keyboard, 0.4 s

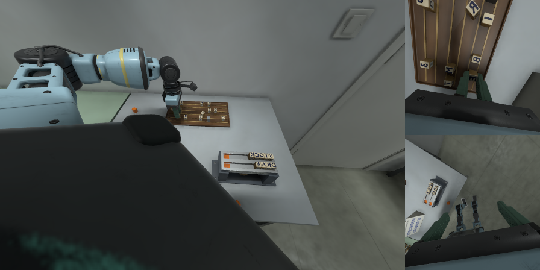R 315 85 -15, 0 100 0, 65 0 -76, 110. L -119 437 481, 0 100 0, -5 0 -100, 17. Base. Head 50 51. Camera 479, 0 78 63, 100 0 0

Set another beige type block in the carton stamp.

L> d37 r43 s41 x17
